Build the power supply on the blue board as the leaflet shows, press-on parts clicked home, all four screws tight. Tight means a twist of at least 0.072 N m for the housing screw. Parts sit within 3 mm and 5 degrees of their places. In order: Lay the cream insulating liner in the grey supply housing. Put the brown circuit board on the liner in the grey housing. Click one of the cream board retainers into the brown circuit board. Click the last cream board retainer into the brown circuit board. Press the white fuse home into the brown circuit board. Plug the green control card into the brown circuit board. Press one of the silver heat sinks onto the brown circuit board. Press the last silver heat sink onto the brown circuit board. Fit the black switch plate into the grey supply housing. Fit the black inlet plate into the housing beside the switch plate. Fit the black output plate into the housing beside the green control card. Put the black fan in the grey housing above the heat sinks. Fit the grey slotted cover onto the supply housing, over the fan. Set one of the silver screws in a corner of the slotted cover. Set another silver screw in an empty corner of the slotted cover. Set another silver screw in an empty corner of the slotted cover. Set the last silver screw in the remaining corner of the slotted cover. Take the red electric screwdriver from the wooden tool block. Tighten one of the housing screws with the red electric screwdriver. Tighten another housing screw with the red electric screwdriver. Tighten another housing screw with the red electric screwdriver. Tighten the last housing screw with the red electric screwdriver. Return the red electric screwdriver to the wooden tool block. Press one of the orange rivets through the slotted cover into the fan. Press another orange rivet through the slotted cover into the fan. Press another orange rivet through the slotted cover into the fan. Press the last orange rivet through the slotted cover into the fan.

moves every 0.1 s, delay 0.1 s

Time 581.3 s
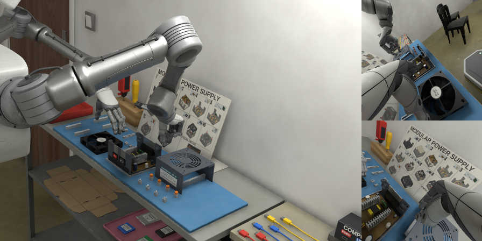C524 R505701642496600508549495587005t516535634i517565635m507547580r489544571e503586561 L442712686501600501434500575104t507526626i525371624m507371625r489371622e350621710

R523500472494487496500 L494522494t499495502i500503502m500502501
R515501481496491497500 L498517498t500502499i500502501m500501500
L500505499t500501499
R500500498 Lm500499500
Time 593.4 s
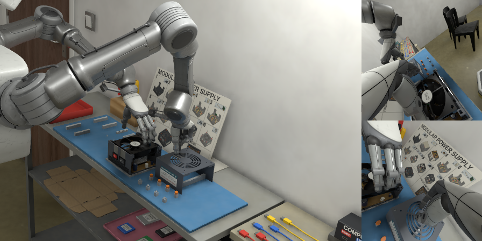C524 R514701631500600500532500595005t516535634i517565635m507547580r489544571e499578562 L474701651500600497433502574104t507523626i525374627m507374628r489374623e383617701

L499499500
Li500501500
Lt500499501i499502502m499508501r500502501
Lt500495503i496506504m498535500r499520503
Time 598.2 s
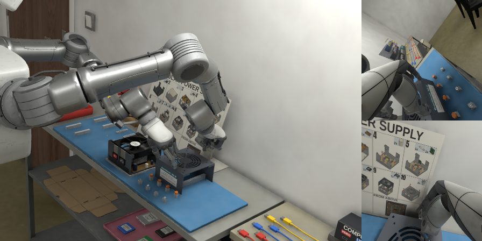C524 R539705643482594530586500551000t522548587i519550634m507548580r489543572e508596557 L504705614527594521432503573049t511494634i516404635m507453580r489457572e412635681

hold
hold
hold
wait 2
R495499499 L498498501
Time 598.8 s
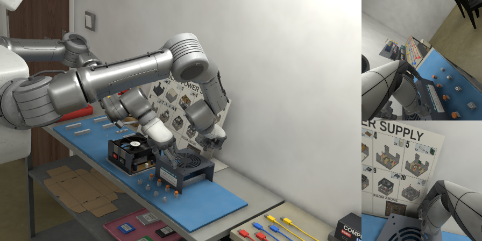C524 R539705643482594530586500551000t522548587i519552634m507548580r489543572e508596557 L504705614527594521432503573049t511494634i516404635m507453580r489457572e412635681

R494499499
hold
L498499500
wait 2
R496505499e503510501 L498504500
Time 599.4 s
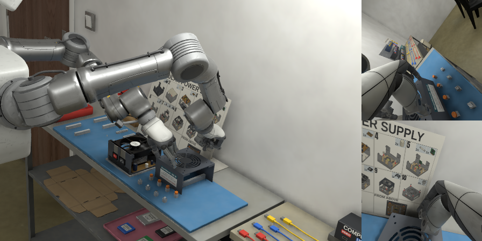C524 R539705643482594530586500551000t522548587i519552634m507548580r489543572e508596557 L503705614527594521432503573049t511494634i516404635m507453580r489457572e411635681

R496512500e506518498 L499511500500499500500
R497515500e507522497 L499515500
R498514499e506521498 L499515500
R498512499e505519499 L499512500
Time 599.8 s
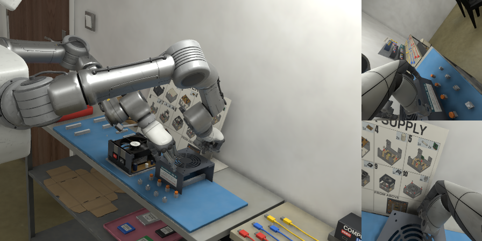C524 R538709644482594529586500551000t522548587i519552634m507548580r489543572e510601556 L503709614526594522431503572049t511494634i516404635m507453580r489457572e411638680

R497511499e504517499 L498511500
R496507498e503513499 L499508501
R495503497 L501503503
R494501496 L502500503
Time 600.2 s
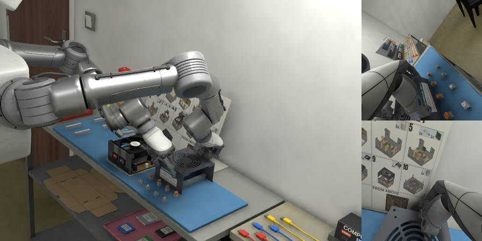C524 R538714643482594529586500551000t522548587i519552634m507548580r489543572e512607554 L504714615526594521431503572049t511494634i516404635m507453580r489457572e411642680

R494499496 L502499503
R494499495 L502499503
R494499496i500498500 L502498504
R494499497500499500500i500498500 L502498503t500502500
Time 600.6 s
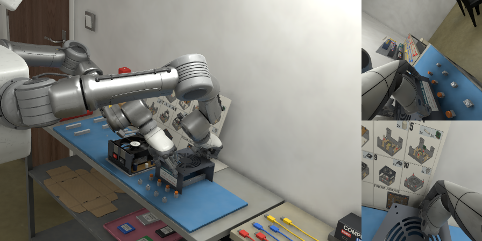C524 R537714642483594530586500551000t522548587i518554635m507548580r489543572e513608551 L505714616526594521431503572049t511494634i516404635m507453580r489457572e412642679

Ri500497499 Lt500497500i500504500m500500499r500500499
Ri501495498 Lt500493500i500507500m500500496r500500497
Ri502491497 Lt500493500
Ri502488496 Lt500495500i499502500m500500497r500500497
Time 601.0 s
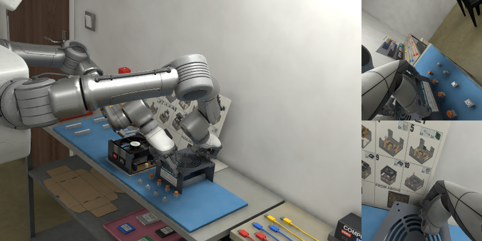C524 R536714641482594530586500551000t522548587i517559636m507548580r489543572e513608551 L506714616526594521431503572048t511494634i517407636m507453579r489457571e412642679

R497496499i502489497 L500495502t500498500i499498500m500500497r500500497
R496490499i501489497 L500488501t500499500i499497500m500500497
R496481499i502487496 L500480501i499497500m500500499r500499499
R495474499i501489497 L499473501t500501500i499497500m500500501
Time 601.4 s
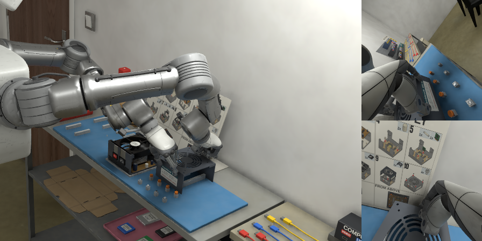C524 R537713641482594530586500551000t522548587i518558636m507548580r489543572e513606550 L506713616526594521431503572044t512491634i517409636m507453574r489457567e412640679

R495470499i502489496e499486492 L499469502m500500502r500500501
R495469498i502487496e500488488 L500467502t500501500m500500502r500500502
R495469498e499487490 L500467502m500500502
R495468499i502487496 L500466503t500501500i499497500m500500502r500500502
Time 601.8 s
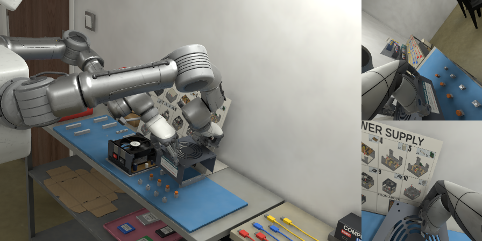C524 R537701641483594530586499551000t522548587i518556636m507548580r489543572e512599547 L505702616526594521431503572045t512492634i517408636m507453576r489456567e412631681

R494473499500502500500i502486495 L497472504500502500500
R492480498500505500500i503485494 L493478507500505500500m500500501
R488489498499509501500i503485495 L487486512501509499500m500500501r500500501
R485495498499512501500 L481493517501514500500t500501500e485471510
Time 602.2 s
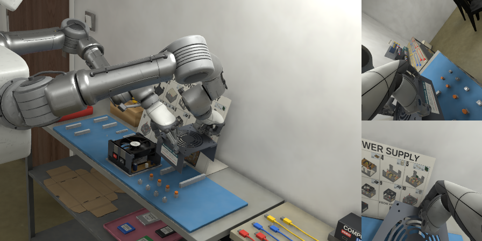C524 R536691641484594531588499548000t522548587i518555635m507548580r489543572e511593544 L504691617526594520433503574046t512492634i518407636m507453578r489456569e411621683

R483499498499514501500e494494514 L478497519500516500500e486467509
R483499498500514501500i501483493 L479497518500515500500
R483498497500514500500 L480498517500515500500t500498500i499500499
R483500496499514500500i499482492 L481498517501515500500t500496500i499502500m500500499r500500499
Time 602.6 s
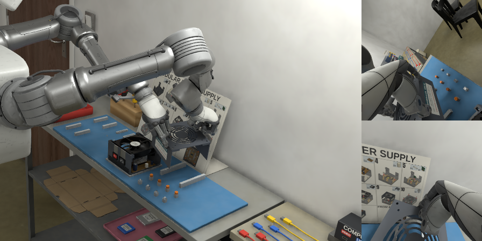C524 R532689641489594533595501531000t522548587i522556636m507548580r489543572e509589547 L496689623530594515449503586048t511494634i517406636m507453579r489456570e404610687

R483500497499514500500i497481492 L483497517501515500500t500494500i499504500m500500497r500500497
R481500497500514501500 L483497516501515500500t500496500i499502500
R480499498500514501500i497482492 L482497515500516500500t500499500i499496499m500500503r500501503
R480500499499514501500i501482492 L481499516500516501500
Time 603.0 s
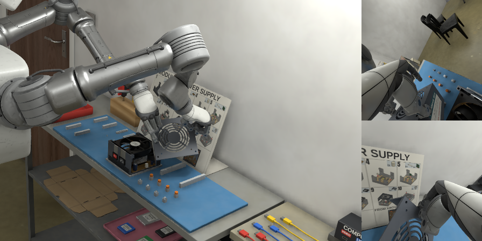C524 R528689639496594535600501510000t522548587i521554635m507548580r489543572e507588551 L489689631532594509467502594046t511494634i517409636m507453576r489456568e399599688

R479500500499514501500 L482499517500516500500i500496500
R478501499499513501500 L483499516500516501500
R475503498499513501500i505481492 L482498516500516501500e489524509
R473504499499513501500i505479492e490503525 L481498516500515501500e491518506
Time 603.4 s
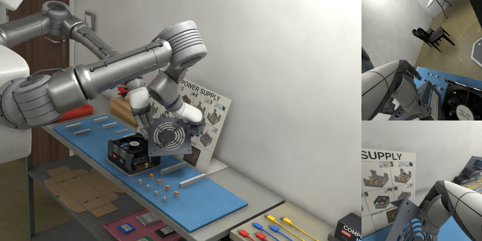C524 R523689638503594535599501489000t522548587i518557636m507548580r489543572e505587557 L483689637533594502487502599049t511494634i516404635m507453580r489457572e391612697

R471505500499514502500i505476491e490504525 L481499517500515501500e493517505
R469505501499514502500 L482498518500515501500e496516503
R467507502499513503500i507469489 L483499518500515501500e497515502
R466509502499513503500i508463488 L483499518500515501500e500513501
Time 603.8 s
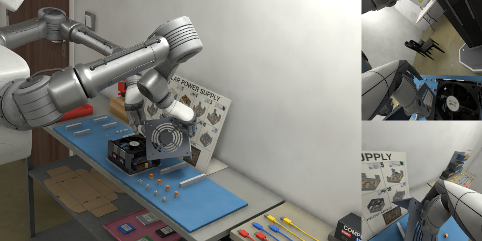C524 R518687636511593534595500468000t523548587i515570638m507548581r489543572e502586564 L477689644532595495509502600049t511494634i516404636m507453580r489457572e386618700

R466509504500513503500i510455487 L484498518499514501500e502510500
R465510504500513504500m500499500 L485499518499514501500e504508499
R465510505500513504500i511441487 L486499518500514501500e506507498
R466510506500514504500i512436487 L486499518500515501500e507505497
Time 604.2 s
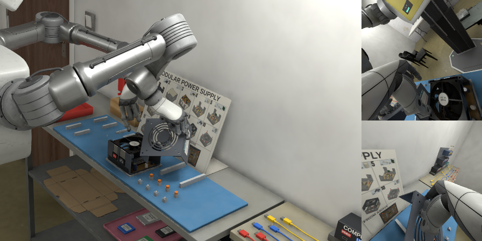C524 R510687635518593531587500450007t523548587i512595638m507548581r489543572e499586571 L472689650530595489529503596049t511494634i516404636m507453580r489457572e385622701

R467512506500514504500 L487501518500515501500e508507497
R467511508501513504500i513425489 L489499518500514500500e508503497
R466513510502513504500m499500499 L489501518500514501500e510504496
R466515511502514505500m499500498 L489500519500515501500e511503496
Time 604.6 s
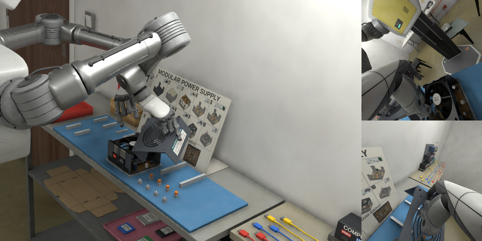C524 R502686633524594526575499433016t523548587i511612633m507547582r489543572e495588578 L467688657527595483548502588049t511494634i516404636m507453580r489457572e385623700

R468515512502515504500 L490499519500515501500e511500495
R466511508503515504500 L490500516500514501500
R466512505504513504500 L489501511501512500500
R470515505504511504500m500500501 L491503508501509500500
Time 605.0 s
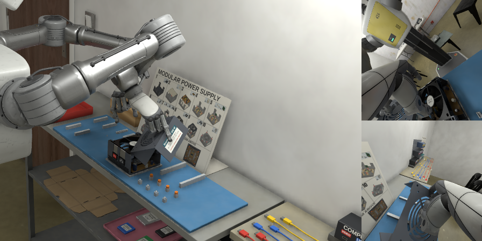C524 R494688635527594520561500421025t522548587i510631624m506547580r489543572e491591586 L464689664521595477565504576049t511494634i516404636m507453580r489457572e388624699

R477516505504509503500 L494504506500506500500
hold
Ri513391506
R489513507
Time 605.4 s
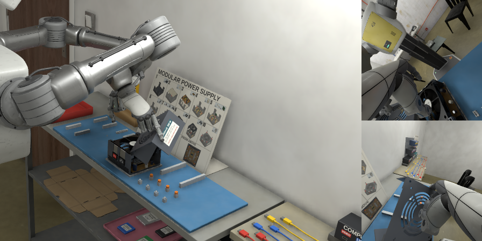C524 R489689635529594517555498416030t522548587i512641618m506547581r489543572e489593589 L462690666519595476572503569049t511494634i516404636m507453580r489457572e389625698

hold
hold
hold
L497500502500500500500
hold
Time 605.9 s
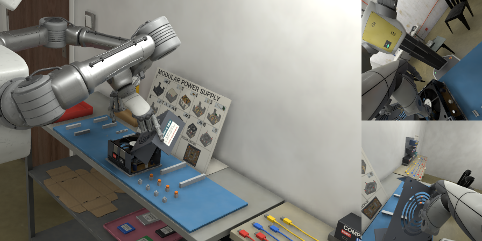C524 R489689635528594517555498416030t522548587i511641617m506547581r489543572e489593589 L462690666519595476572503570049t511494634i516404636m507453580r489457572e389625698

Ri514390508 L497501503
hold
L497500503
hold
hold
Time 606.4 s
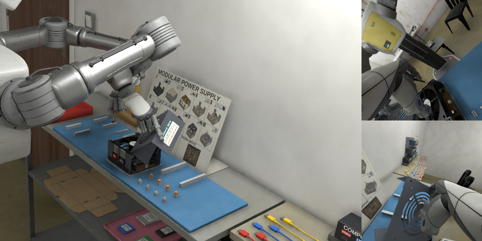C524 R489689635528594517555498416031t522548587i510641617m506547581r489543572e489593589 L462690666519595476572503569049t511494634i516404636m507453580r489457572e389625698

hold
Lt500501500i500499500m500500502
Lt499505501i502495501m499498517r500501508
Lt498509501i506488500m499486538r499498530
Lt498512500i506488500m499453550r497467555
Lt499507499i506493499m501440536r496439550
